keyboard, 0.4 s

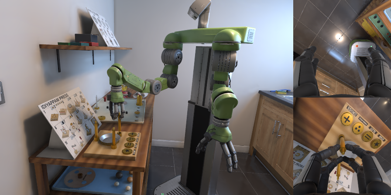R -155 378 954, 0 100 0, 55 0 -84, 10, tips 19 -11 146, 18 15 146, -18 7 146, -18 -3 146. L 298 425 653, 0 100 0, -58 0 81, 126, tips 18 74 147, 18 -74 147, -18 -74 147, -18 74 147. Base. Camera 1378, 1 26 97, 100 -4 0

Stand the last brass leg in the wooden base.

R> f1 w3 x10
